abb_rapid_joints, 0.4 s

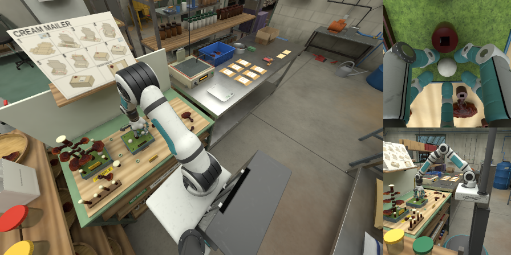R joints 2 42 100 0 38 60, 607 -14 78, 0 0 -100, 48 -88 0, 44, tips 0 -30 146, 28 -9 146, 18 24 146, -18 24 146, -28 -9 146. Torso joints 720. Base. Camera -8 132 856, 39 -43 -81, -74 -67 0
MoveAbsJ [1.5,41.8,100.0,-0.1,38.0,59.7], vmax, fine, tool0;
g_MoveTo 44.3;
Set_thumb [0.0,-30.3,146.0];
Set_index [28.2,-9.5,146.3];
Set_middle [17.6,24.4,146.2];
Set_ring [-17.5,24.4,146.3];
Set_little [-28.2,-9.1,146.4];
Set_torso [719.8];
Set_base [0.0,0.0,0.0];

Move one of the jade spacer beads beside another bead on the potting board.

MoveAbsJ [-3.8,36.7,100.8,2.8,41.2,51.2], vmax, fine, tool0;
g_MoveTo 48.7;
Set_thumb [0.0,-32.5,146.0];
Set_index [30.1,-10.1,146.3];
Set_middle [18.8,26.3,146.2];
Set_ring [-18.8,26.4,146.4];
Set_little [-30.1,-9.8,146.4];
